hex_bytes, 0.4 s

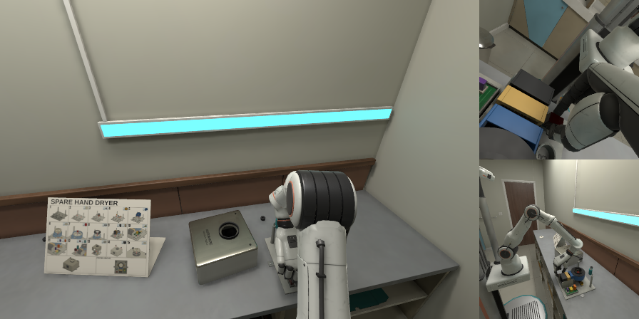R 205 732 451, 1 100 -7, 13 -7 -99, 7, tips 22 47 177, 22 85 178, 9 64 88, -15 62 79, -32 60 72. Base. Camera 776, 0 47 88, 100 0 0

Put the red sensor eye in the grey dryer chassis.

8017F9808800800800EBB7FE7828157F586C810800800800800800800800800800800800800
